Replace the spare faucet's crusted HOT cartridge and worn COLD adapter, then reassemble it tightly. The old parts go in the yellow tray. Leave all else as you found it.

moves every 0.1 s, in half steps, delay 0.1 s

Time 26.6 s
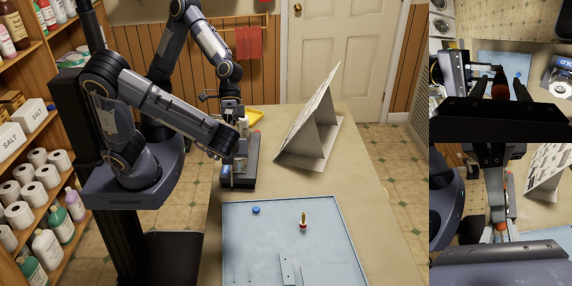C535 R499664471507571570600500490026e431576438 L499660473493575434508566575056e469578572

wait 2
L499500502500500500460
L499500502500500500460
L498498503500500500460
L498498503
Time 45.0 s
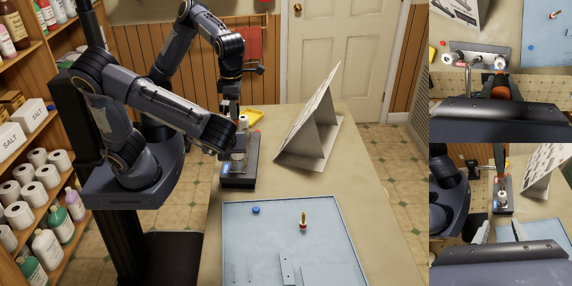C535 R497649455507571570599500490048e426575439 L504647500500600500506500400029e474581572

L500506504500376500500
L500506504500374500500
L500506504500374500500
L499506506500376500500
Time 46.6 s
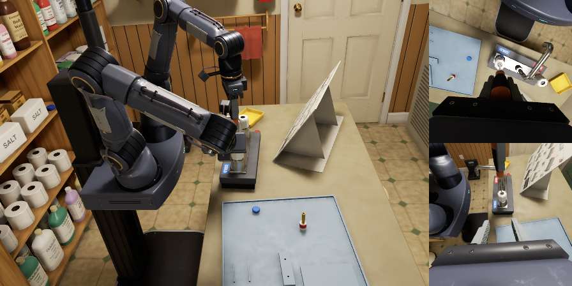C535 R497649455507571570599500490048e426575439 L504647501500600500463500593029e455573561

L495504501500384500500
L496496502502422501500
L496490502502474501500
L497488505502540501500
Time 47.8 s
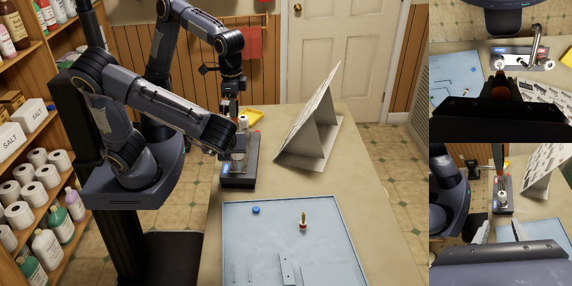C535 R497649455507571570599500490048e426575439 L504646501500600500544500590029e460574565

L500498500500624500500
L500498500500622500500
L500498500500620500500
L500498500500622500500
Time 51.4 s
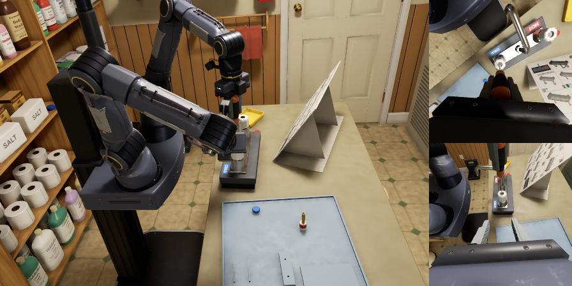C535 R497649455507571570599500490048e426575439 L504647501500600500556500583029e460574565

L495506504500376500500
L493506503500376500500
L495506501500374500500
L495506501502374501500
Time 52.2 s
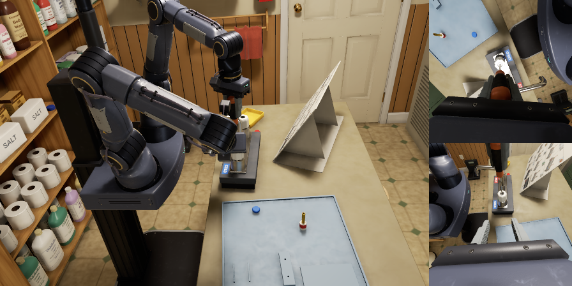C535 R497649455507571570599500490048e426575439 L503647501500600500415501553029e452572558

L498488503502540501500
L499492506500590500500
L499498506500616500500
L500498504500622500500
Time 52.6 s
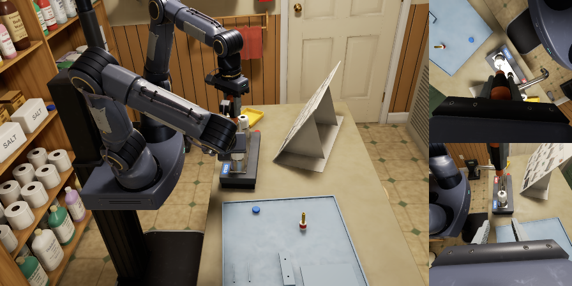C535 R497649455507571570599500490048e426575439 L503646501500600500451500587029e454572561

L501498503500624500500
L501498503499622502500
L501500503500620500500
L501500503500624500500
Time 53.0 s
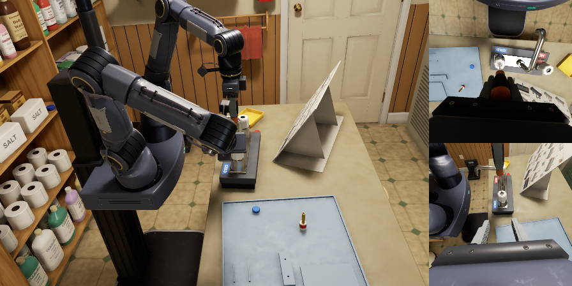C535 R497649455507571570599500490048e426575439 L504646501500600500535500594029e459574564

L501498503500622500500
L502498501500622500500
L500498500500624500500
L500498500500624500500
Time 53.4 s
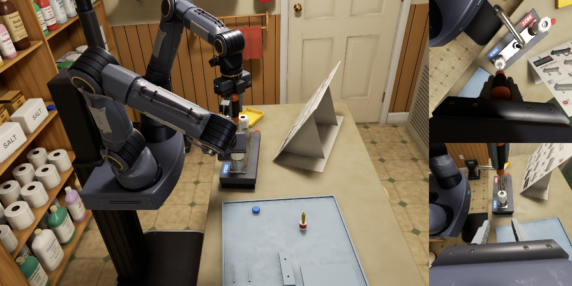C535 R497649455507571570599500490048e426575439 L504646501500600500594500533029e464576567

L498498499500620500500
L497498501500624500500
L497500501500624500500
L497500501500624500500
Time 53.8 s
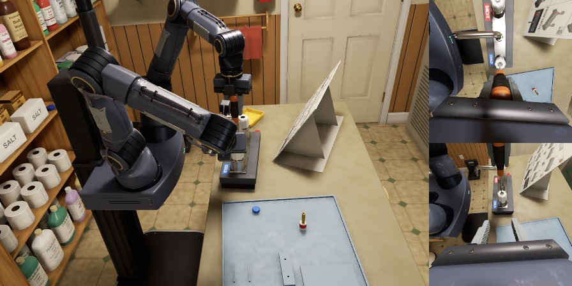C535 R497649455507571570599500490048e426575439 L504646501500600501587500450029e468578569

L497500501498622499500
L497498501498624499500
L497498501500622500500
L496498500500622500500
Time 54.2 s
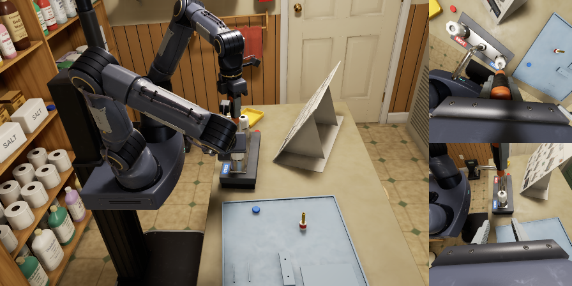C535 R497649455507571570599500490048e426575439 L504646500500600500519500402029e473580572

L495498501500624500500
L495500501500614500500
L496506502500576500500
L496514502
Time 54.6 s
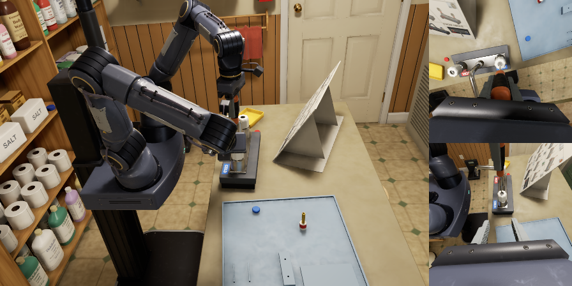C535 R497649455507571570599500490048e426575439 L504647500500600500447500415029e477584574

L498510503
hold
hold
hold
L499506502499452502500
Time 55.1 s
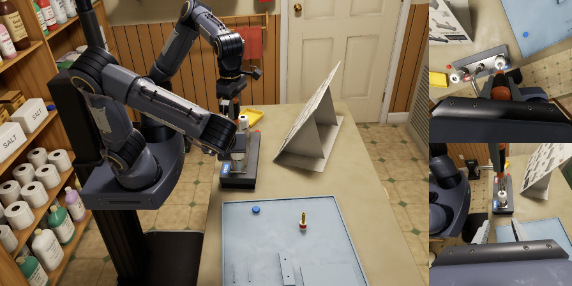C535 R497649455507571570599500490048e426575439 L504647500501600500445500416029e477584574

L501506503499404502500
L500506504500376500500
L498506503500374500500
L498506503500376500500
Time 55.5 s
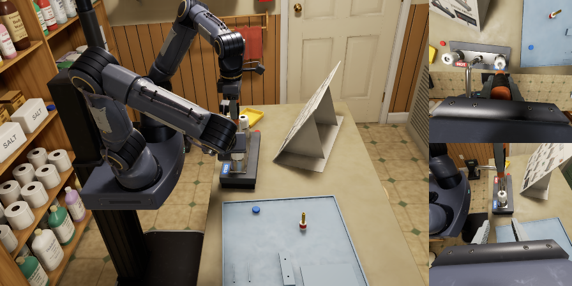C535 R497649455507571570599500490048e426575439 L504647500500600500505500400029e473581572

L500506504502374501500
L500506504502374501500
L499506506500374500500
L497506505500374500500
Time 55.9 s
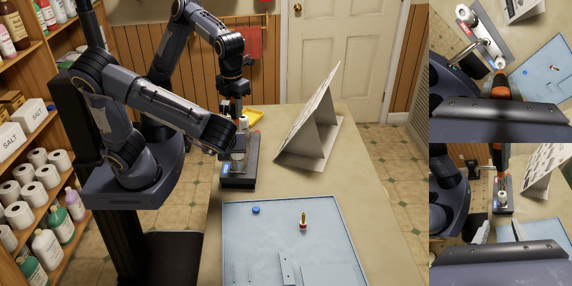C535 R497649455507571570599500490048e426575439 L504647501500600500580500440029e468578570

L497506505500376500500
L497506505502376501500
L497506505500376500500
L495506504500374500500
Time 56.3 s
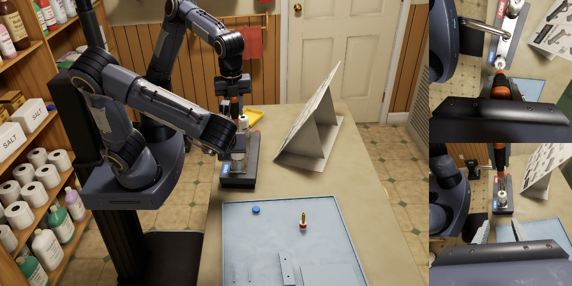C535 R497649455507571570599500490048e426575439 L504647501500600500598500521029e463575567

L495506504500374500500
L495506504502376501500
L495506504499374502500
L495506504500376500500
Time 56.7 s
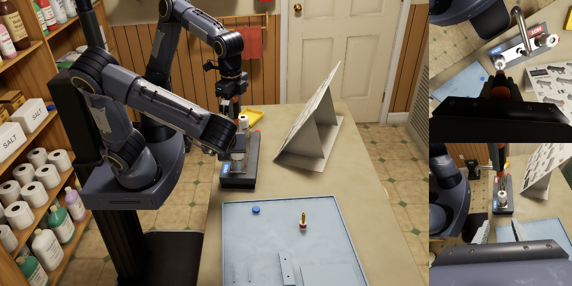C535 R497649455507571570599500490048e426575439 L504647501500600500547500588029e459574564

L493506503500376500500
L495506501502374501500
L496506502501374503500
L497506501501374503500
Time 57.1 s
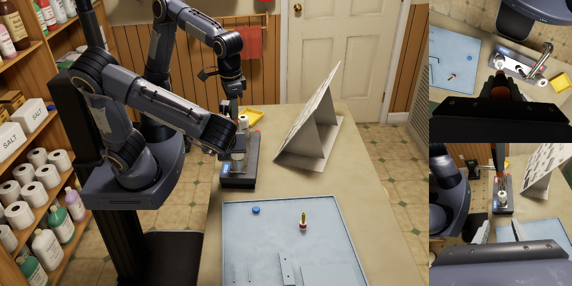C535 R497649455507571570599500490048e426575439 L503647501500600500464500593029e455573561

L496504502500382500500
L495496501500422500500
L496490502500476500500
L498488503502540501500
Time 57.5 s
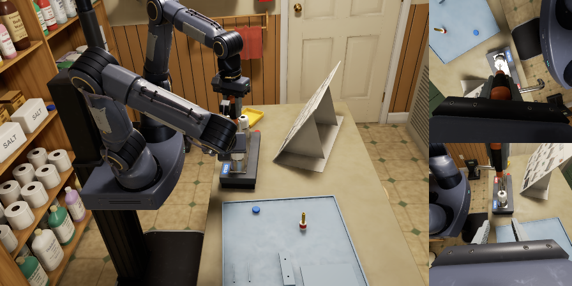C535 R497649455507571570599500490048e426575439 L503647501500600500414501552029e452572558

L498492503500590500500
L499498506500614500500
L499498506500622500500
L500498504500622500500
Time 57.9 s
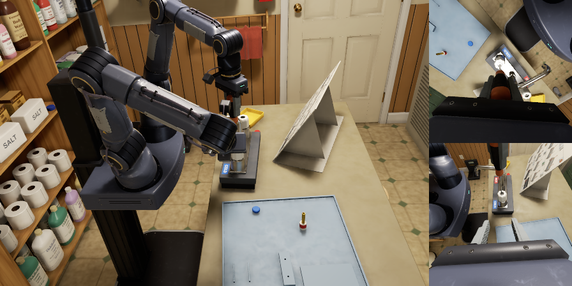C535 R497649455507571570599500490048e426575439 L503646501500600500461500592029e455573562

L501498503500622500500
L501500503500624500500
L501500503500624500500
L501498503500620500500
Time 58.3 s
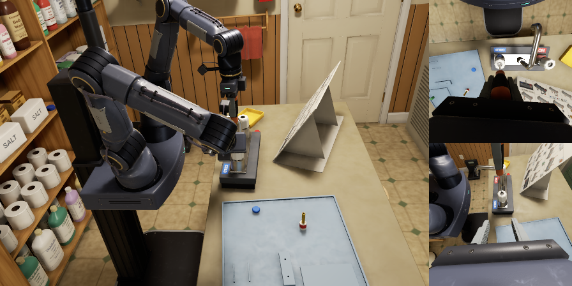C535 R497649455507571570599500490048e426575439 L504646501500600500545500589029e460574565

L502498501500620500500
L500498500500624500500
L500498500500624500500
L499498502500622500500
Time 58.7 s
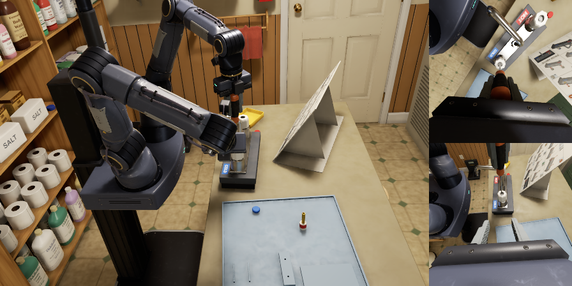C535 R497649455507571570599500490048e426575439 L504646501500600500597500524029e464576568

L499498502500624500500
L497500501500622500500
L498500499500622500500
L498500499500620500500
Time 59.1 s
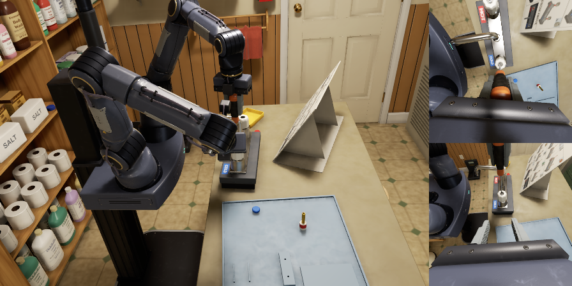C535 R497649455507571570599500490048e426575439 L504646501500600500581500441029e469578570

L496498500498620499500
L495498501498622499500
L495498501500622500500
L496498502500622500500
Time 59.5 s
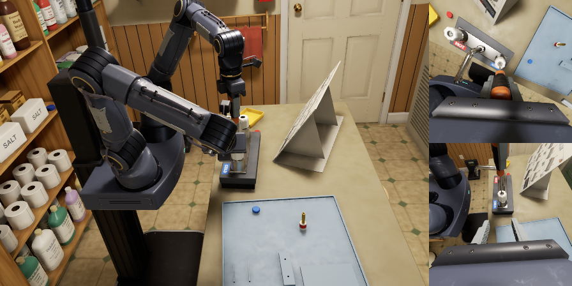C535 R497649455507571570599500490048e426575439 L504646500500600500507500400029e474581573

L496500502500612500500
L496506502500572500500
L497514501500530500500
L499510502
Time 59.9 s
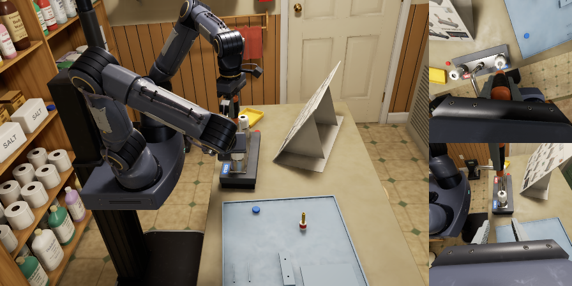C535 R497649455507571570599500490048e426575439 L504647500500600500446500416029e477583574

L498506503499500502500
hold
hold
L498506503500452500500
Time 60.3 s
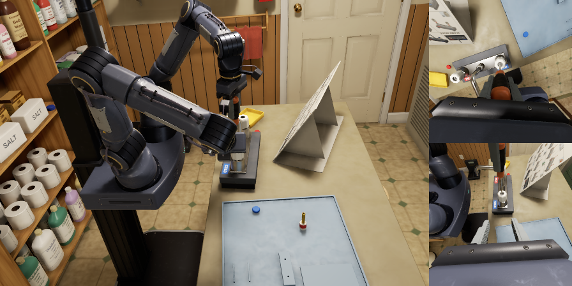C535 R497649455507571570599500490048e426575439 L504647500500600500445500416029e477584574

L498506503500404500500
L500506504500376500500
L500506504502376501500
L500506504501374503500
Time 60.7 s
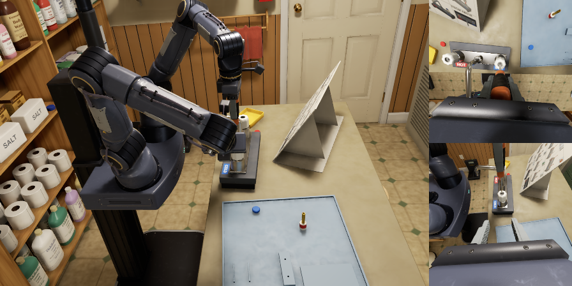C535 R497649455507571570599500490048e426575439 L504647500501600500504500400029e473581572

L500506504500374500500
L497506505500374500500
L497506505500372500500
L499506506502374501500
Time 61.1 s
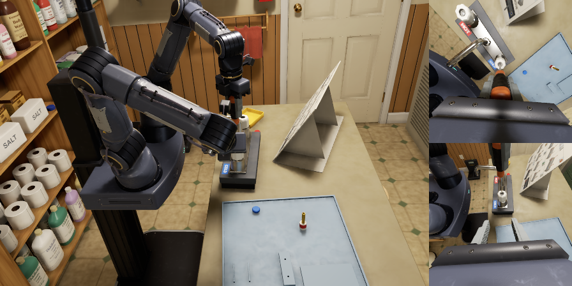C535 R497649455507571570599500490048e426575439 L504647501501600500579499439029e468578570

L499506506502374501500
L497506505502374501500
L497506505500374500500
L494506506500374500500
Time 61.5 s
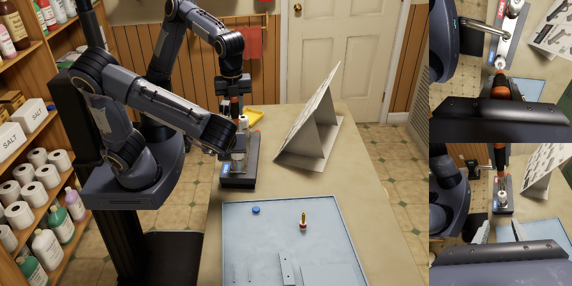C535 R497649455507571570599500490048e426575439 L504647501500600500598500522029e463575567

L495506504500376500500
L495506504502376501500
L495506504502374501500
L495506504502372501500
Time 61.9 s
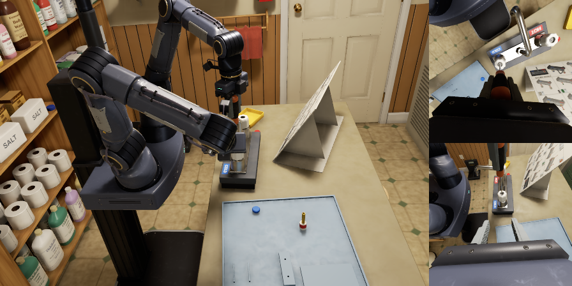C535 R497649455507571570599500490048e426575439 L504647501500600500548500588029e459574564

L495504504502374501500
L496504502502374501500
L496504502502374501500
L495504501500374500500
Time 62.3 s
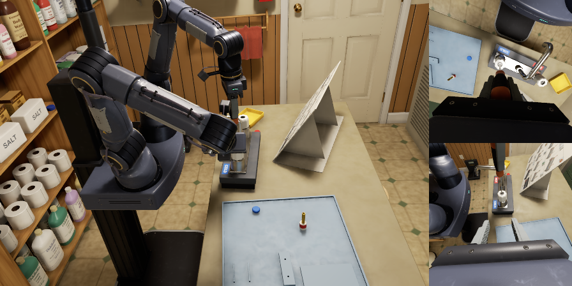C535 R497649455507571570599500490048e426575439 L504647501500600500464500593029e455573560

L496504502500382500500
L496496502500422500500
L498490503502476501500
L497488505502540501500
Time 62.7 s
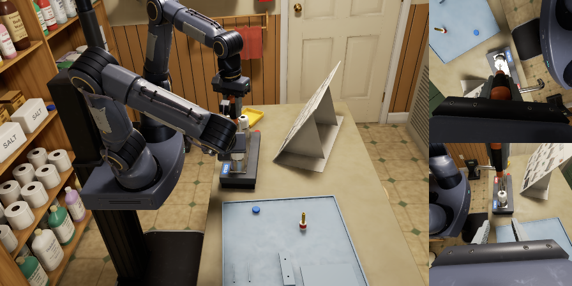C535 R497649455507571570599500490048e426575439 L503647501500600500415500552029e452572558

L497492505500590500500
L500496504500618500500
L500498504500624500500
L500500504499622502500
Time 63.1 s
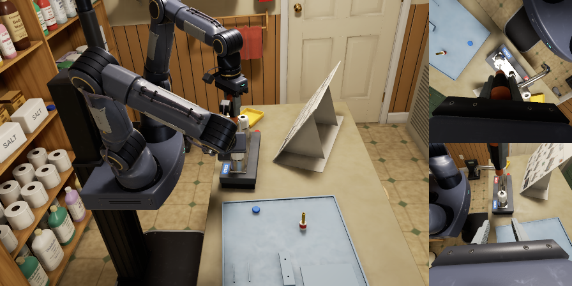C535 R497649455507571570599500490048e426575439 L503645501500600500461500592029e455573562

L500498504499622502500
L501498503500622500500
L502498501500622500500
L499500502500622500500
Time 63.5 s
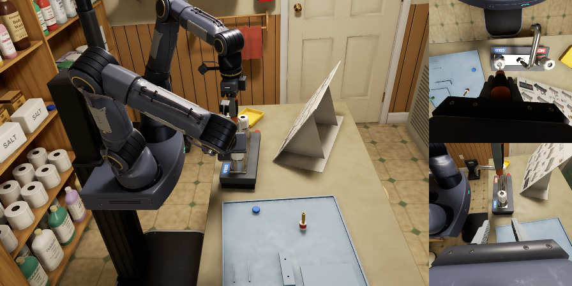C535 R497649455507571570599500490048e426575439 L504645501500600500544500590029e460574565

L501500503500622500500
L499498502500622500500
L500498500500622500500
L500498500498622499500
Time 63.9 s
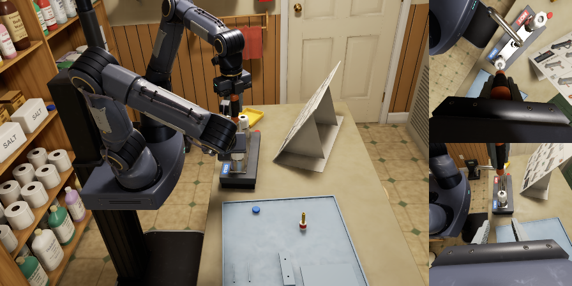C535 R497649455507571570599500490048e426575439 L504646501500600501597500523029e464576568

L500498500498622499500
L497498501500622500500
L497498501500624500500
L497500501500622500500
